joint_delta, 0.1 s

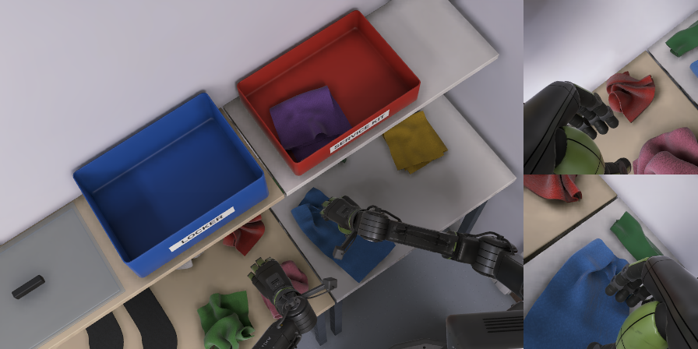R joints 33 9 -44 86 8 -73 35, 540 -29 46, 1 -1 -100, 98 18 1, 57, tips 15 11 124, 21 83 126, 4 83 125, -12 84 122, -27 85 110. L joints 79 54 -105 121 19 -64 90, 496 195 143, 21 1 -98, -98 1 -21, 36, tips 15 -21 124, 21 -72 125, 4 -73 125, -12 -73 121, -28 -75 109. Torso joints 469. Base. Camera 51 321 1932, 36 -13 -92, -55 -83 -10

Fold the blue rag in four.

R495499498490496513501499t500500500i500500500m500500500r500500500l500500500 L500500500500500500500501t500500500m500500500r500500500l500500500 B500500500
